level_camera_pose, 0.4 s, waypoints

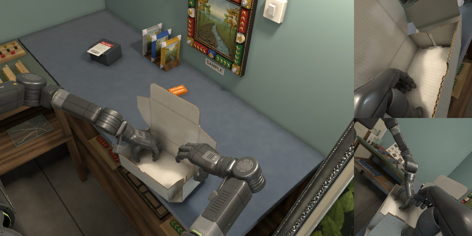R 32 779 576, -35 88 32, -66 -47 58, 60, tips 15 8 124, 21 84 125, 4 83 125, -12 84 121, -27 86 109. L -113 911 717, 0 100 -1, -99 0 -17, 44, tips 15 -16 124, 21 -74 125, 4 -76 125, -13 -77 122, -27 -78 109. Base. Camera 928, 0 70 71, 100 0 0
R508695394465588532434453558060t500500500i500500500m500500500r500500500l500500500 L472728429500600499401500483044t500500500i500500500m500500500r500500500l500500500 B500500500

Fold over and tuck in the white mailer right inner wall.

R523698380470587539447451569059t500501500 L471732429500600500401500483029t501495500i500496500m500499501r500500501l500499500
